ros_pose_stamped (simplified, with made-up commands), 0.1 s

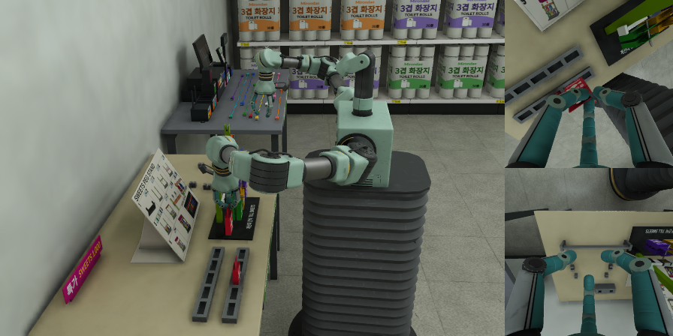R 423 -479 314, 4 5 -100, 44 90 6, 44, tips 0 -30 147, 26 15 147, -26 15 146. L 451 206 235, 2 -27 -96, 6 -96 27, 6, tips 0 16 147, 7 -4 147, -8 -4 147. Base. Camera 118 1583 1052, 16 -89 -44, -99 -16 -3
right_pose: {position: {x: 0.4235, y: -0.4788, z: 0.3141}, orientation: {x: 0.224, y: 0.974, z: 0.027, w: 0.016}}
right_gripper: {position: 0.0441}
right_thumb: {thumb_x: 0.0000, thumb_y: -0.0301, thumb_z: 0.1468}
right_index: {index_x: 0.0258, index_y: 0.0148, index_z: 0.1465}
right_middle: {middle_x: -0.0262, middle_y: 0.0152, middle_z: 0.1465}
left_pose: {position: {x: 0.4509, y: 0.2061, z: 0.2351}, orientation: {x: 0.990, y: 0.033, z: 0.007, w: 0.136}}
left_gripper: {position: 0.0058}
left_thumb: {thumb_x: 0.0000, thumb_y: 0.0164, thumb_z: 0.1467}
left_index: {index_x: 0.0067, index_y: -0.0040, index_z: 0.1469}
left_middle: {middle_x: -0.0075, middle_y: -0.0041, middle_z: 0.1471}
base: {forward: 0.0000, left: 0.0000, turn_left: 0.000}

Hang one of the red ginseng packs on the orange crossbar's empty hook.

right_pose: {position: {x: 0.4234, y: -0.4788, z: 0.3140}, orientation: {x: 0.224, y: 0.974, z: 0.027, w: 0.016}}
right_gripper: {position: 0.0442}
right_index: {index_x: 0.0259, index_y: 0.0148, index_z: 0.1462}
right_middle: {middle_x: -0.0265, middle_y: 0.0155, middle_z: 0.1465}
left_pose: {position: {x: 0.4428, y: 0.1438, z: 0.2609}, orientation: {x: 0.991, y: 0.033, z: 0.003, w: 0.132}}
left_gripper: {position: 0.0000}
left_thumb: {thumb_x: 0.0000, thumb_y: 0.0165, thumb_z: 0.1467}
left_index: {index_x: 0.0017, index_y: -0.0028, index_z: 0.1448}
left_middle: {middle_x: -0.0016, middle_y: -0.0035, middle_z: 0.1447}
